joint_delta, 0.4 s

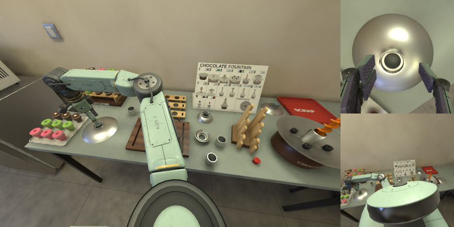R joints -14 105 -94 77 -78 93 -48, 597 467 89, 6 -6 -100, -66 -75 1, 70. Torso joints 619. Base. Camera 236 10 550, 70 9 -71, 12 -99 0

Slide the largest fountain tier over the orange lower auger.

R485496498481494494495500 B500500500
